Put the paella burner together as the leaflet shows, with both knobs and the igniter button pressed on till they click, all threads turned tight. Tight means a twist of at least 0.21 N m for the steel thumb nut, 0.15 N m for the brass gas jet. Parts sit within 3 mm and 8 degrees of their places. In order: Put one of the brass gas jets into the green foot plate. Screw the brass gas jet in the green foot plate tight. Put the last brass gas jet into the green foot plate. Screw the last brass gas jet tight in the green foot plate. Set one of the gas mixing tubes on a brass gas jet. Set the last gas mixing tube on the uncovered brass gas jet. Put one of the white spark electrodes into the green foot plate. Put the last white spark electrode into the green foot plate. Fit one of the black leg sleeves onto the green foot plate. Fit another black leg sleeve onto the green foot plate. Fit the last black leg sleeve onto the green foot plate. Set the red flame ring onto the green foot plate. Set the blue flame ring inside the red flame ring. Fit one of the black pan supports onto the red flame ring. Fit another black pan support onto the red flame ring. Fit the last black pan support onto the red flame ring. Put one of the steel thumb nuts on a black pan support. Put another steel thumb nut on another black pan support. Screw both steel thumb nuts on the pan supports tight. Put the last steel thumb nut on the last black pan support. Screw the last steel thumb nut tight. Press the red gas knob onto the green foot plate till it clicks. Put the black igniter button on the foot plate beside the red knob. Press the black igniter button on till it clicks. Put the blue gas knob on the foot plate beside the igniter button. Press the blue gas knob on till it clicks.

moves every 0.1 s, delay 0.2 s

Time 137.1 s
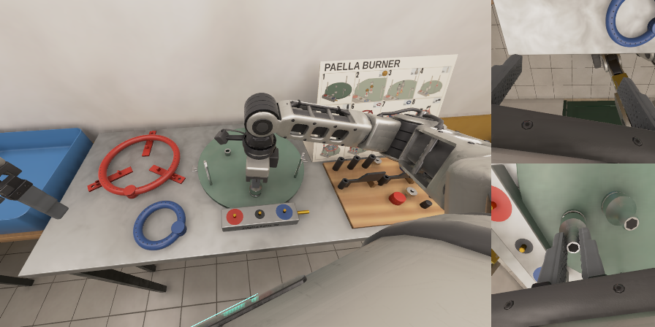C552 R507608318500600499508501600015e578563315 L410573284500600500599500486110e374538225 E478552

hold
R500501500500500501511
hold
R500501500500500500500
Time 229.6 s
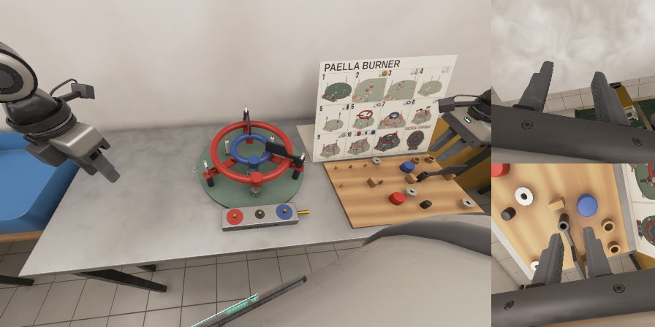C552 R638599331500600500495500600024e623518266 L426581306500600501594500467045e383539249 E478552

R505522498
R500514500
hold
hold
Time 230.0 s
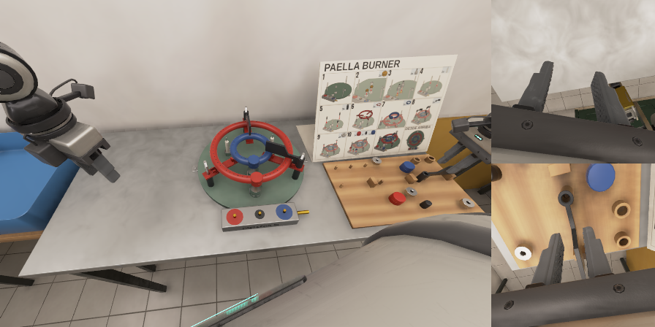C552 R643608330500600500490500599024e623521268 L426581306500600501594500467045e383539249 E478552

hold
hold
R499510500
R499520500
R499518501
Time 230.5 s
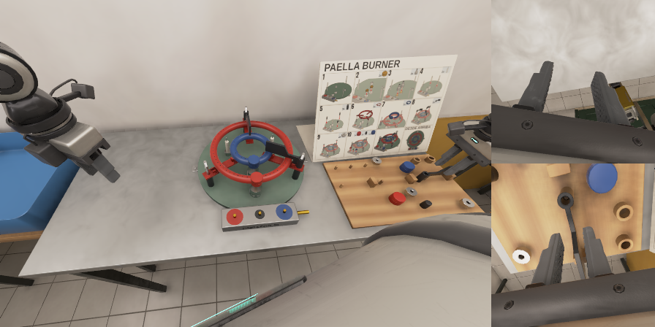C552 R642609330500600500490500599024e623521269 L426581306500600501594500467045e383539249 E478552

R500511500
hold
R500501500
hold
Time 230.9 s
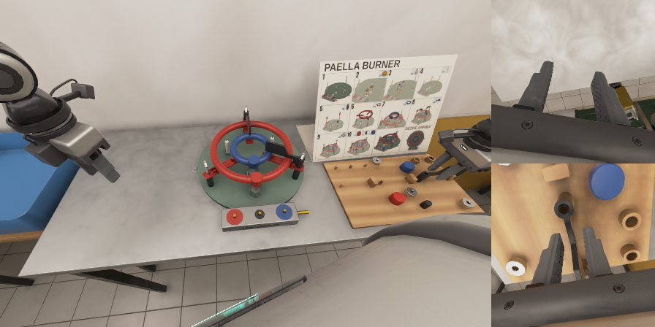C552 R642615330500600500490500599024e623523272 L426581306500600501594500467045e383539249 E478552

R500500500500500500476
hold
hold
hold
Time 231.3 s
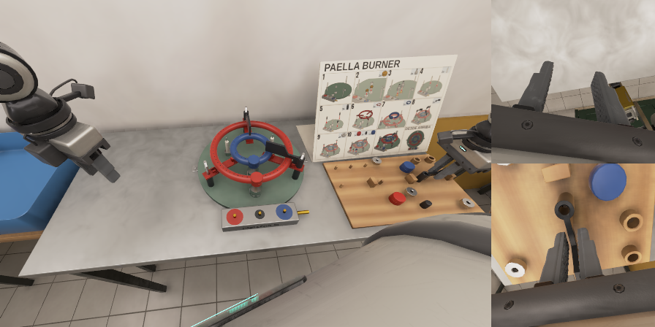C552 R642615330500600500490500599006e623523272 L426581306500600501594500467045e383539249 E478552

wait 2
R500492500
R499483500
R499477501
R496474500
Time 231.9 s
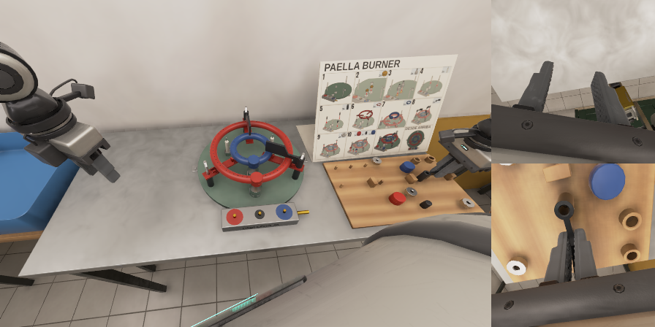C552 R642611330500600500490500599006e623522270 L426581306500600501594500467045e383539249 E478552

R482475498500498500500e502494485
R468478496499497500500
R454483495499496500500
R444489494500495500500
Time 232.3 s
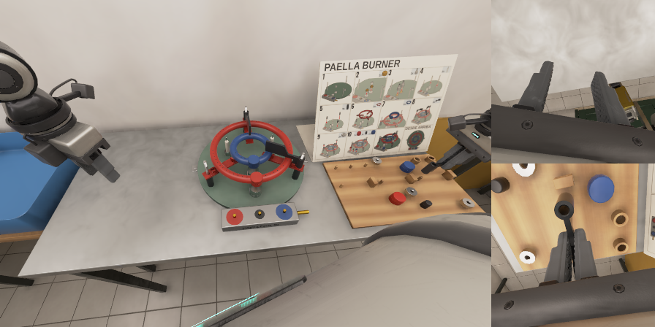C552 R632600329500600499487501599006e623518264 L426581306500600501594500467045e383539249 E478552

R439491495500494500500
R439491495500494501500
R439492496500494501500
R439492496500494501500
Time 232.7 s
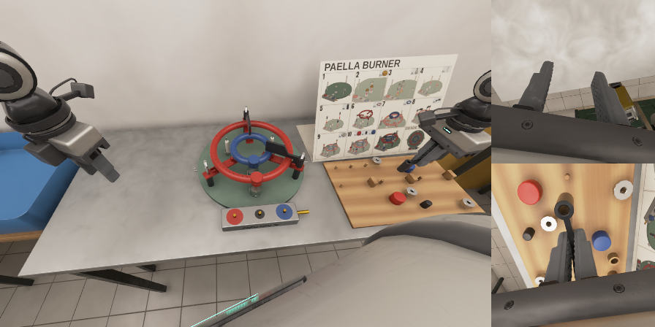C552 R609597327501600500479500598006e623515262 L426581306500600501594500467045e383539249 E478552

R439492497499495501500
R439492497499495500500
R439492498500494500500
R440491499500494501500
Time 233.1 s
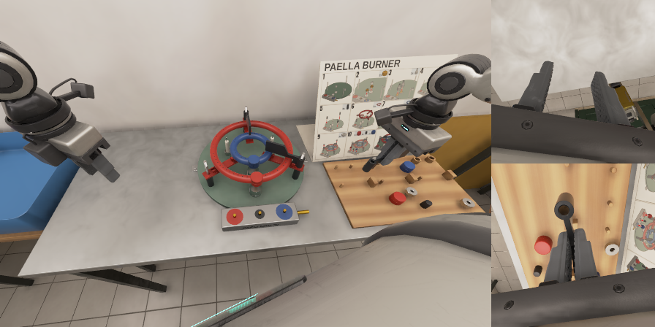C552 R582593326501600499471501596006e623519270 L426581306500600501594500467045e383539249 E478552

R440491500500494501500
R439492501500495500500
R439492501500495500500e472530552
R439491501500494500500
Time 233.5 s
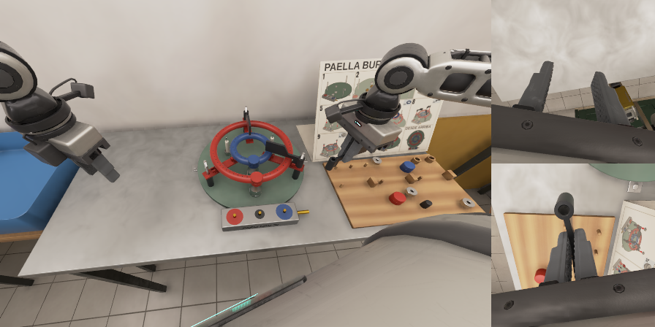C552 R555590325500600500463501593006e617531289 L426581306500600501594500467045e383539249 E478552

R439492502500494500500
R439494503500494501500
R439494503500494501500
R439494503500494500500
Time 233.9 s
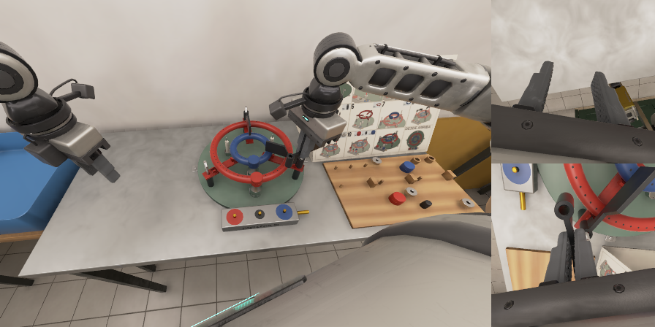C552 R528587326500600500454501589006e598542311 L426581306500600501594500467045e383539249 E478552

R438494504500494500500e441500531
R438494505500495501500e443490525
R440495505500495501500e444491518
R445497505500495501500
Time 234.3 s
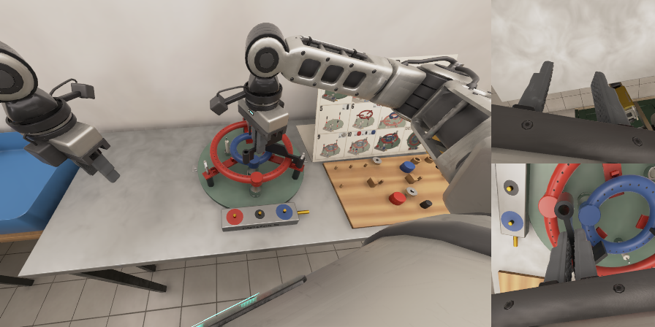C552 R498584329501600499446501584006e572543325 L426581306500600501594500467045e383539249 E478552

R457501504500495501500
R471503503
R487503502501499500500
R497501501
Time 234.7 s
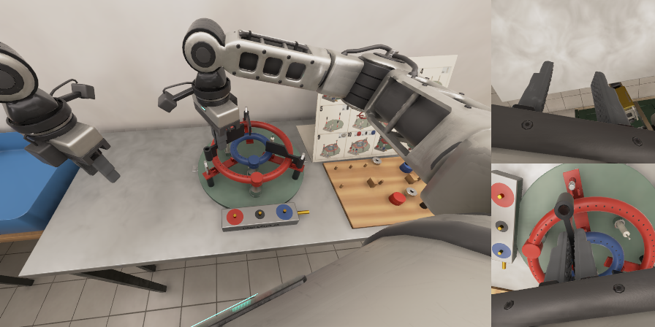C552 R482584330500600499442501581006e553543328 L426581306500600501594500467045e383539249 E478552

hold
hold
R500500500
R500501500
R500502500
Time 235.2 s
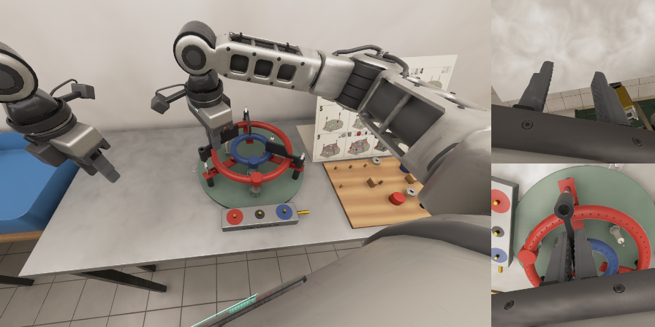C552 R481585331500600500442500581006e552543328 L426581306500600501594500467045e383539249 E478552

R500503501
R500503501500499500500
R500503500
R501504500
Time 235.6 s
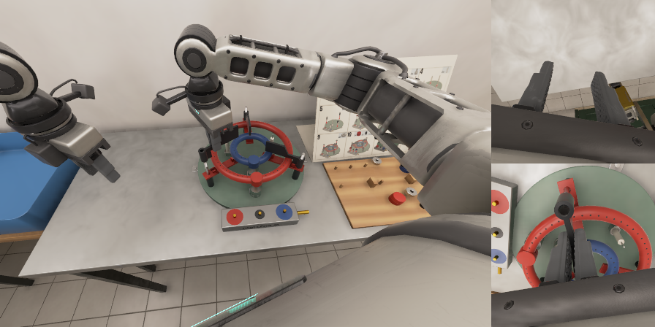C552 R481586331500600500441501581006e552543328 L426581306500600501594500467045e383539249 E478552

R501504500
R500503500
R500504500
R500503500
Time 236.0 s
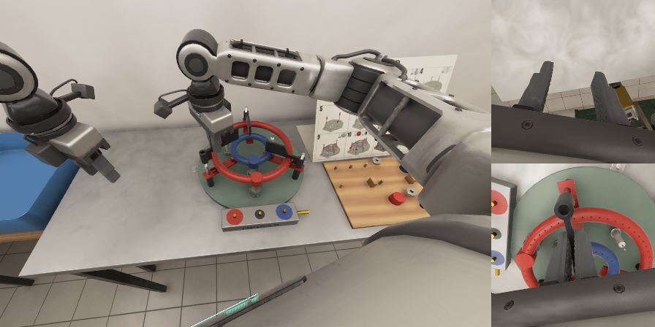C552 R481588331500600500441501581006e552544327 L426581306500600501594500467045e383539249 E478552

hold
hold
hold
R500510500
R501521500500501500500
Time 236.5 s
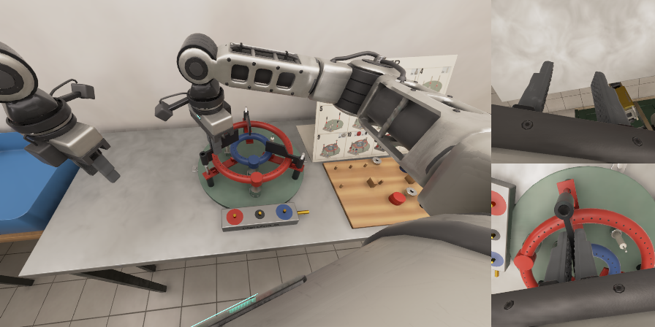C552 R481589331500600500441501581006e552545327 L426581306500600501594500467045e383539249 E478552

R501525500
R500522500
R500516500
R500509500
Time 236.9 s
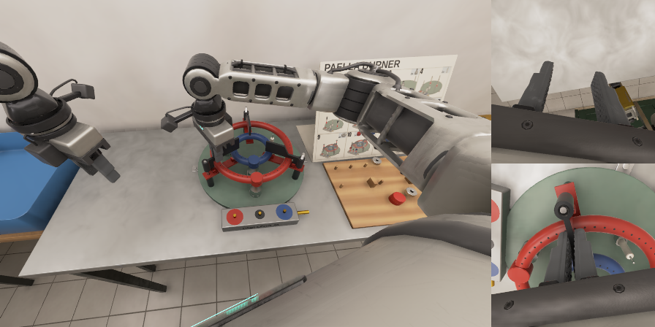C552 R481599331500600499442501581006e553549326 L426581306500600501594500467045e383539249 E478552

R500503500
hold
hold
R500500500500500500511
hold
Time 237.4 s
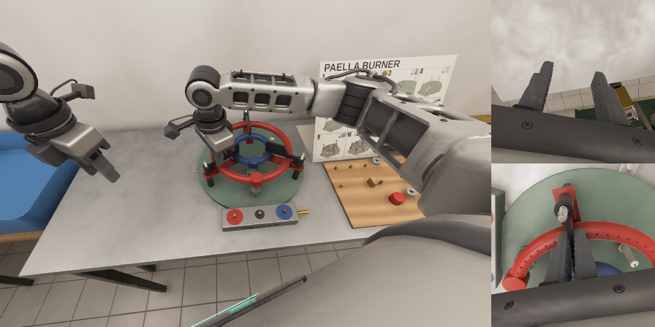C552 R481601330500600500442500581006e553550326 L426581306500600501594500467045e383539249 E478552

hold
hold
R500500500
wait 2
R500491500
R500481500
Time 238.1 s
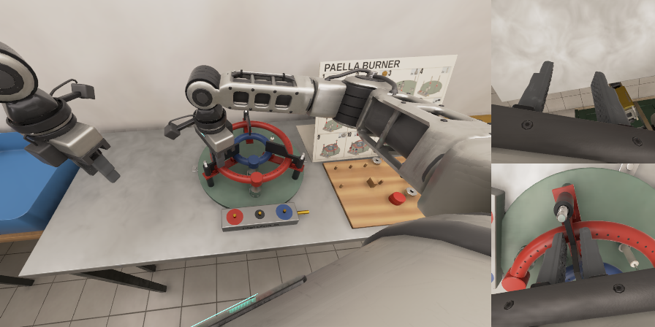C552 R481601331500600500442500581017e553551326 L426581306500600501594500467045e383539249 E478552

R500472500
R503468500500500500528
R515472502500499500500
R529481504
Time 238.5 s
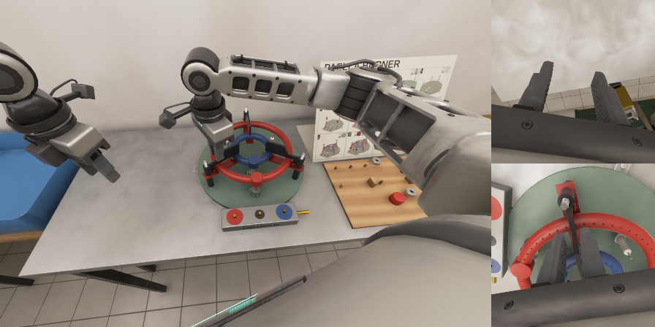C552 R482590331500600500442500581022e553546327 L426581306500600501594500467045e383539249 E478552

R545490506500498500500e542491496
R556497507
R561500508500498500500
R561502508500497500500
